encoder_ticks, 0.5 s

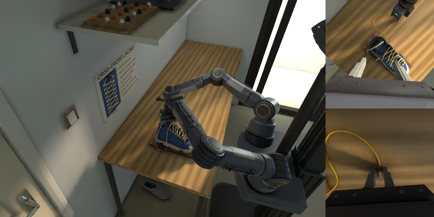R joints 27 72 45 59 -68 72 26, 624 -257 12, 0 0 -100, -6 -100 0, 18. L joints 12 57 63 78 -62 71 -3, 566 1 233, 18 -29 -94, -84 -54 0, 70. Torso joints 535. Base. Camera 363 818 1047, 21 -73 -65, -96 -28 0
2350,2868,2559,2718,1275,2863,2345,18,2179,2698,2761,2931,1348,2856,2010,70,535,0,0,2048

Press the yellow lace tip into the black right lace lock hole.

2352,2871,2563,2717,1270,2865,2344,12,2179,2699,2761,2930,1348,2857,2009,70,535,0,0,2048
